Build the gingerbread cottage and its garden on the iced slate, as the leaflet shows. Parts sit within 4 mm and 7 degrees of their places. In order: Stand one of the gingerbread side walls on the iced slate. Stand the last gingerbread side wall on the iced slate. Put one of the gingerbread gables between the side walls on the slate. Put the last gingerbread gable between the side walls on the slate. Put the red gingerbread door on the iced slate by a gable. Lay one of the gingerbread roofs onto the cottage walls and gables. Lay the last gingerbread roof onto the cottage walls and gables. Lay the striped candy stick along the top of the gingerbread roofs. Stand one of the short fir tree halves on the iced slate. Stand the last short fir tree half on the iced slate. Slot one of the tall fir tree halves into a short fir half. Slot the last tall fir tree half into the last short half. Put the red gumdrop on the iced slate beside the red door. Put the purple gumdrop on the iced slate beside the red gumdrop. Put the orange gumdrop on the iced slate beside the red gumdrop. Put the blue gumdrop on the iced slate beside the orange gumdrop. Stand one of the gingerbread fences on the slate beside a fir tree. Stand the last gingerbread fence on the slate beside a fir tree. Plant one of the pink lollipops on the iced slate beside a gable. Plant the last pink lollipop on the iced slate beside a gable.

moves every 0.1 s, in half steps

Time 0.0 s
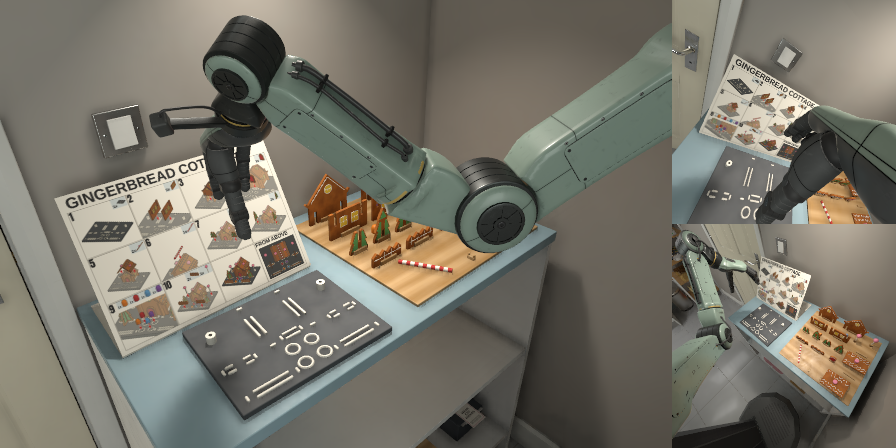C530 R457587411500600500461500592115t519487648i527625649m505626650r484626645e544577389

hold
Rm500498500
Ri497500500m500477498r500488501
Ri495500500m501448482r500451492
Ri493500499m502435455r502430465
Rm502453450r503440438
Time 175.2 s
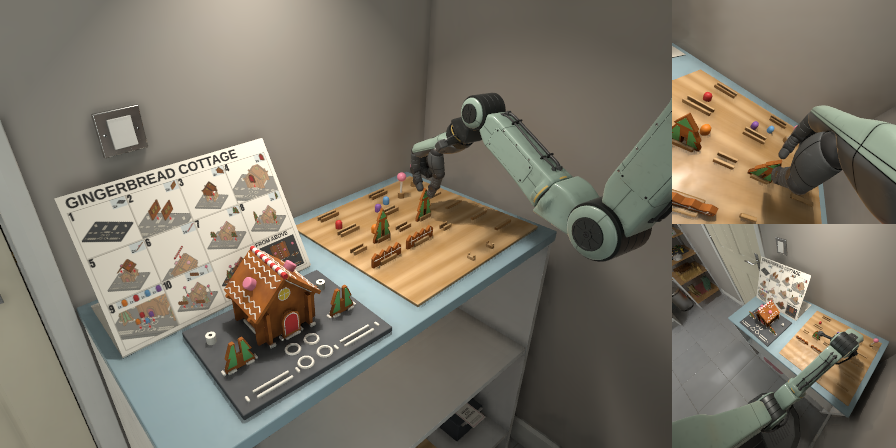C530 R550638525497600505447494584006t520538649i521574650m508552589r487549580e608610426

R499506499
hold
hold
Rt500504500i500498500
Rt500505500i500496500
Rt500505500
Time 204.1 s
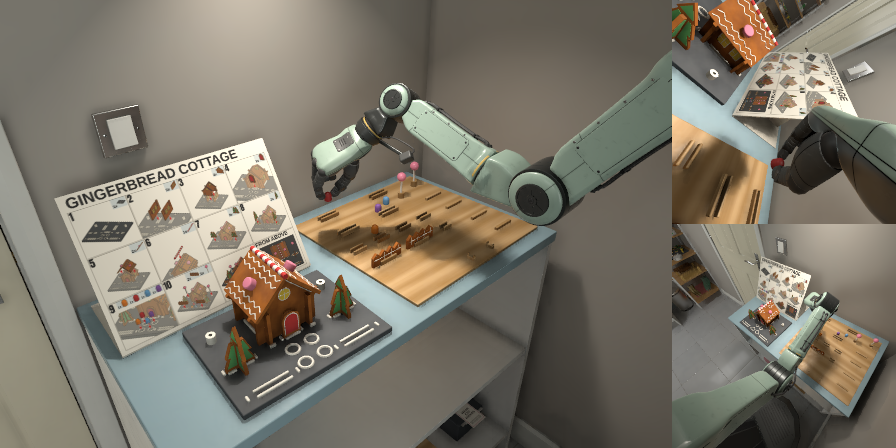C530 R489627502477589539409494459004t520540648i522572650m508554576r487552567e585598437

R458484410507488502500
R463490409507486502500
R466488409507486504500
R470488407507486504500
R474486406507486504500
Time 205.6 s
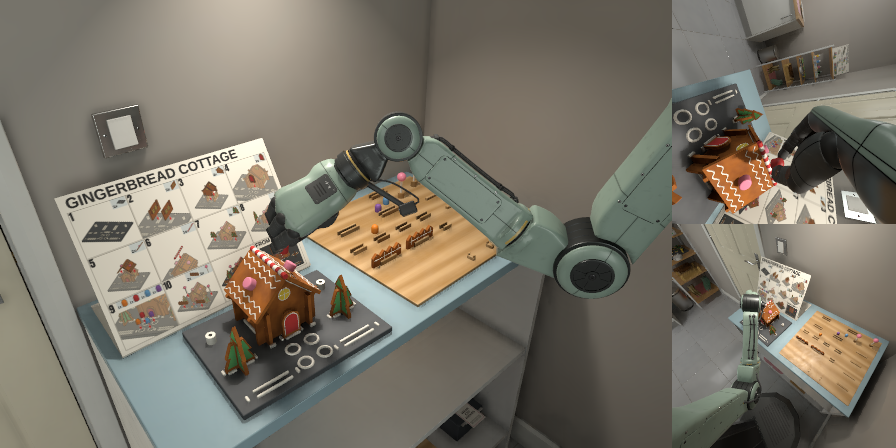C530 R473612424451576543430495428004t520540648i522572650m508554576r487552567e591610404

R515508414504488507500
R515536423503488506500
R510566452
R503588480
R502598496499498501500
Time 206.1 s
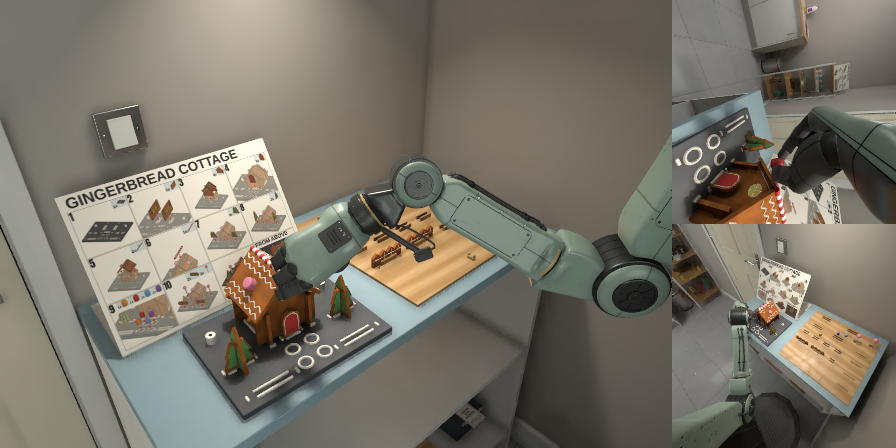C530 R476624407445573541436495423004t520540648i522572650m508554576r487552567e602614398

R500596500
R501586501
R501574501
R501558501
R500540503
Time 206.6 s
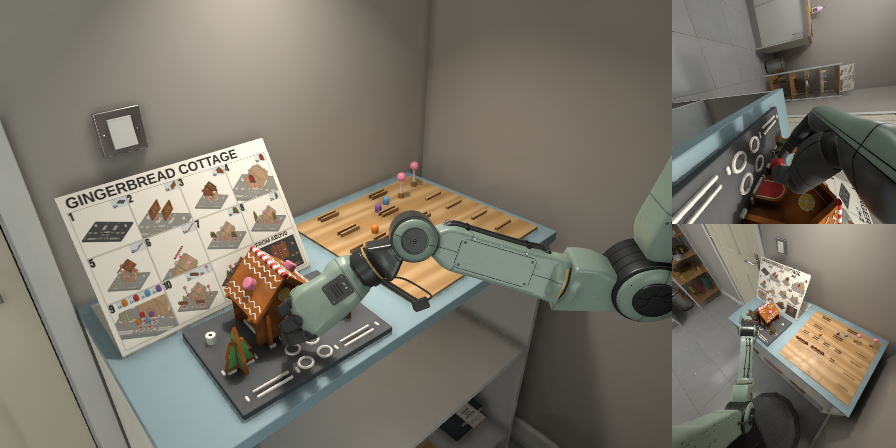C530 R476646407445573540437494423004t520540648i522572650m508554576r487552567e608615397

R500522503
hold
R501500499
hold
hold
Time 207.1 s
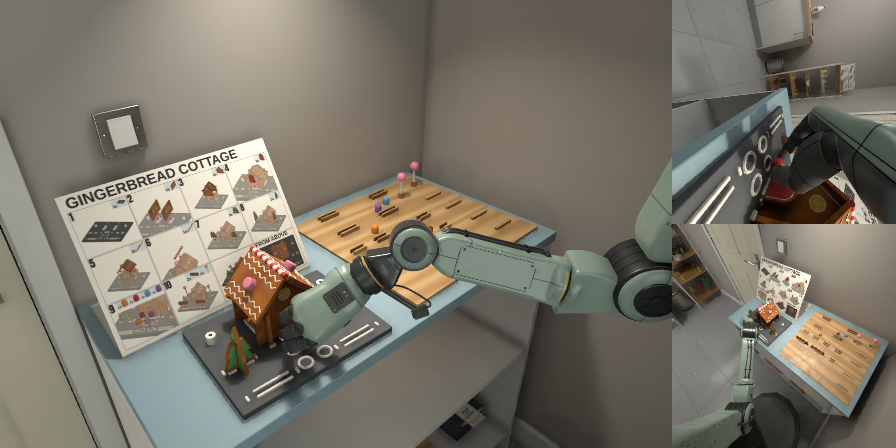C530 R476649408444573540437494423004t520540648i522572650m508554576r487552567e608615397

R499502499
R497506500503500500500
R499506501
R500506500
R500508500
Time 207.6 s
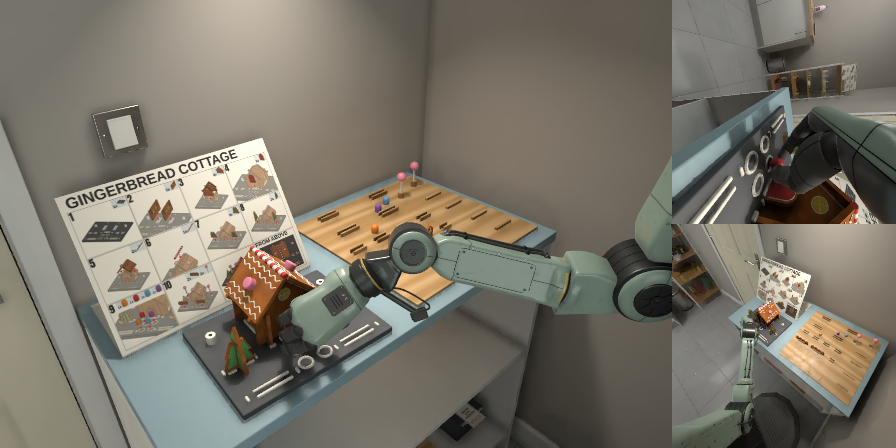C530 R476650408444572541437495423004t520540648i522572650m508554576r487552567e608615397

R501506499
R504502499
R504502499499500499500
R501500499493500493500
R499498501488500487500
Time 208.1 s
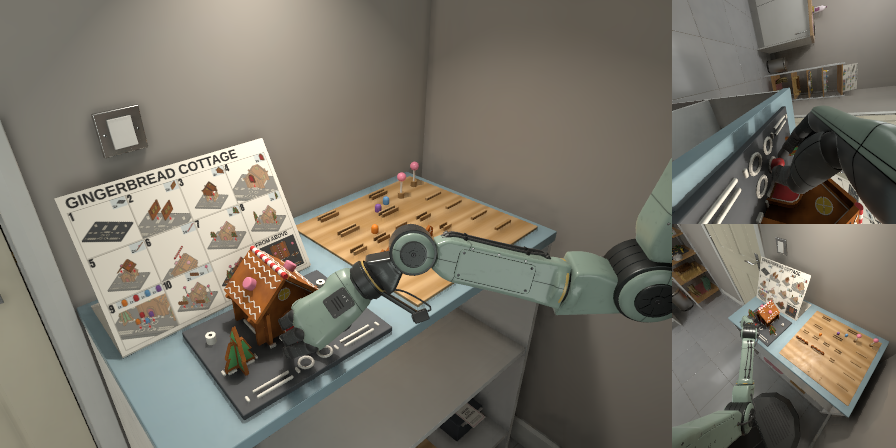C530 R476651407446574539436495423004t520540648i522572650m508554576r487552567e608615397

R493500504482500478500
R490500507479500473500
R491500508478500474500t503509497i501491497
R491502508481500477500
R494502506489500486500
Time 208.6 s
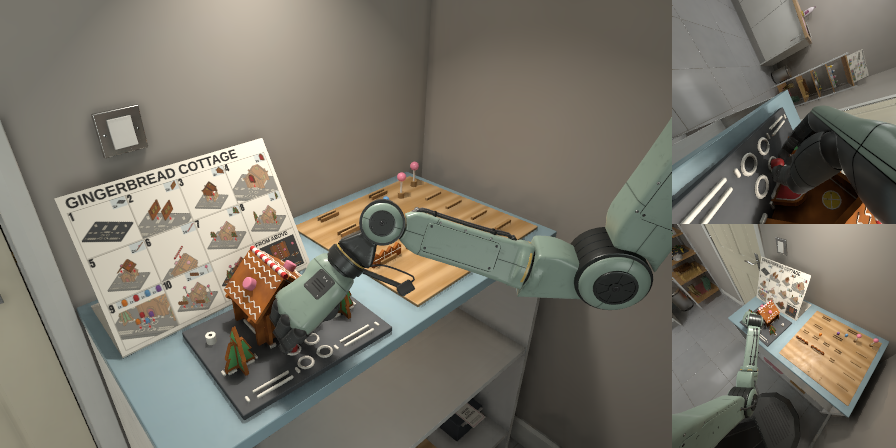C530 R475651408463590524435494424003t520540648i522571650m508554576r487552567e595612401

hold
hold
R501494499504500504500
R503488497507500507500
R504488496511500514500
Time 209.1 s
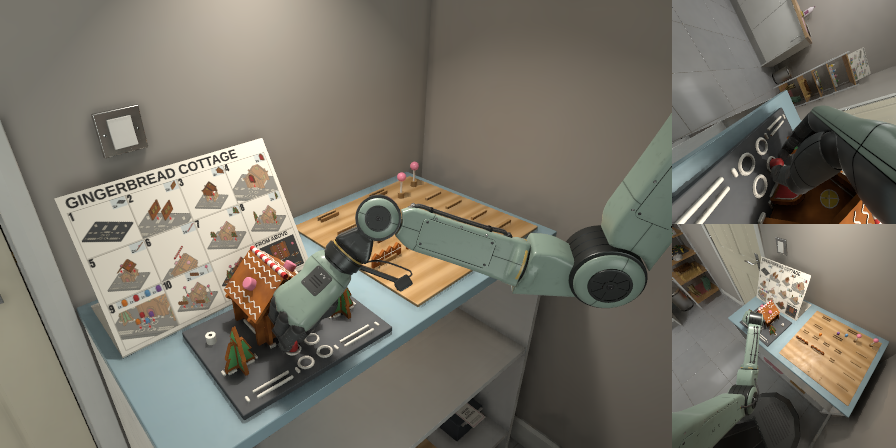C530 R475650408463590525435495424003t521540648i522571649m508554576r487552567e595612401

R504494496515500519500
R504498496516500520500
R504498496516500520500
R506500494516500520500
R506500497515500519500
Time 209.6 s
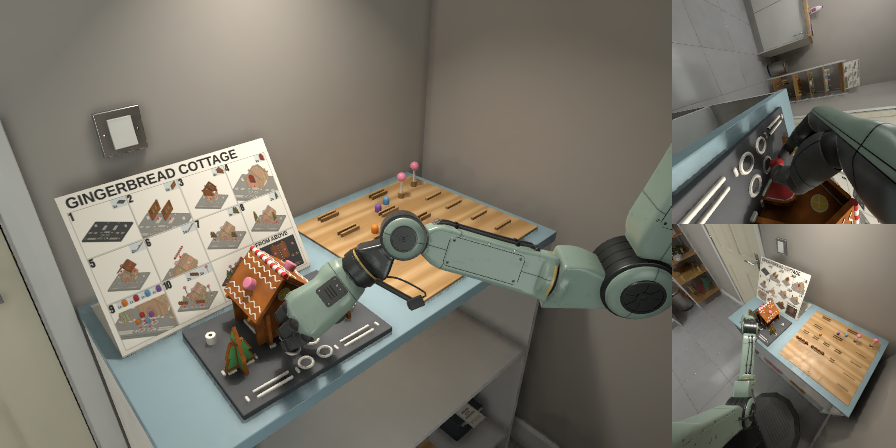C530 R475649408448577538436495423003t521540648i522571649m508554576r487552567e605615397

R504500499510500510500
hold
Rt500510498i501492498
hold
hold
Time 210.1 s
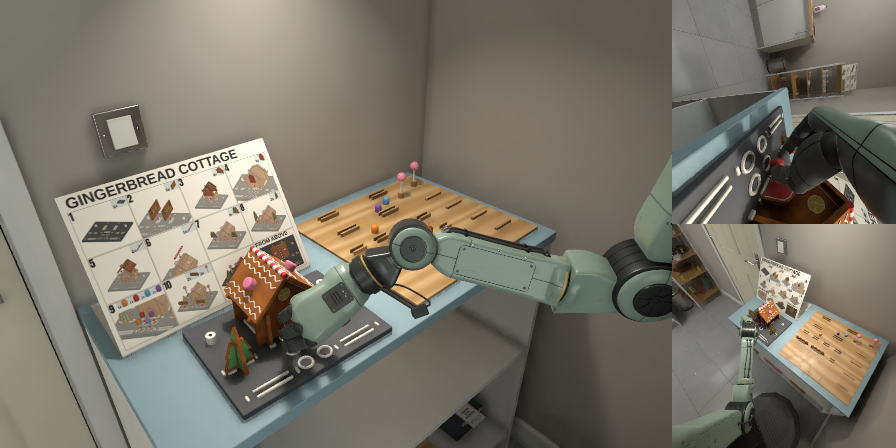C530 R476649408445573541437495423003t521541648i522572650m508554576r487552567e608615397

R500500500
hold
R500504500499500501500
R500508500
R500510500
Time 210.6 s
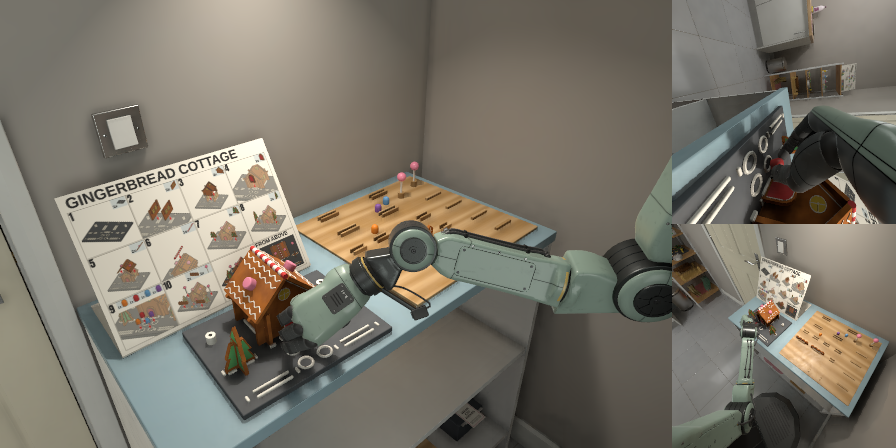C530 R476649408445573540437494423003t521541649i522572650m508554576r487552567e608615397

R500508500
R500506500
R500506500
R503504497
R504504496
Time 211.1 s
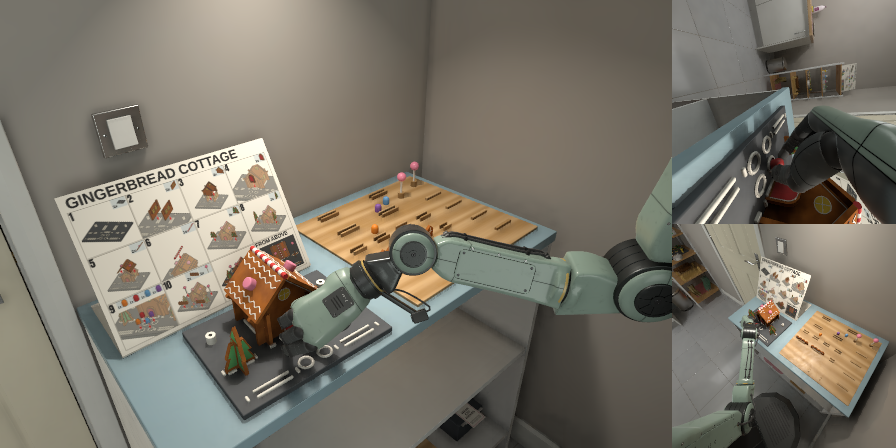C530 R476651407444573540437494423003t520541649i521572650m508554576r487552567e609615397

R501502499494500494500
R497500503489500486500
R491500505482500478500
R490500507478500474500
R490500507478500474500
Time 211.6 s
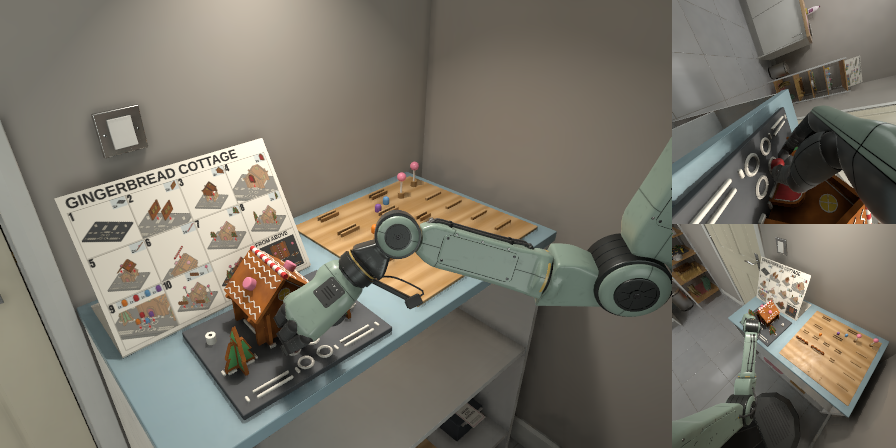C530 R476651408455584531436494424003t520541649i521572650m508554576r487552567e601614399

R490502507481500477500
R494504506489500486500
R496504501
hold
hold
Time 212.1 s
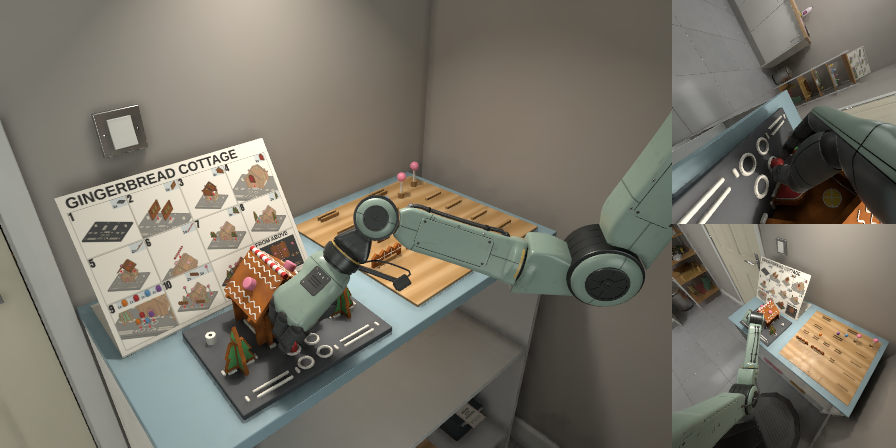C530 R475651408465591523435494424003t520541649i521571650m508554576r487552567e594611402

R497488494500502500500
R495472489500508500500
R492470483500516500500
R492478480500524500500i501493498
R489488480500530500500t499500500i500498500m500500501r500499501
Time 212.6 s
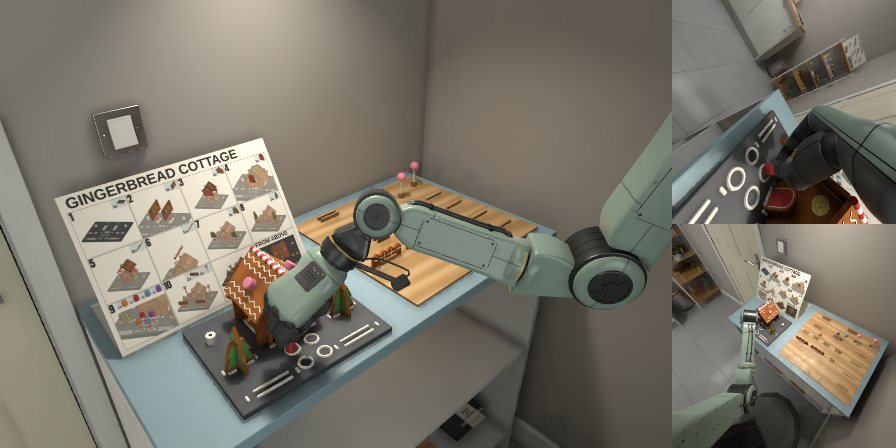C530 R473646405468591526427494432000t521548647i523565648m508554576r487552567e593612400

R486492480500534500500t499501500i500498500
R488496478500532500500t498497502i499504502m499499514r500497513
R493496487501520501500t499500502i500501502r500497512
R499498496t499501501
Rt500505500i500496500
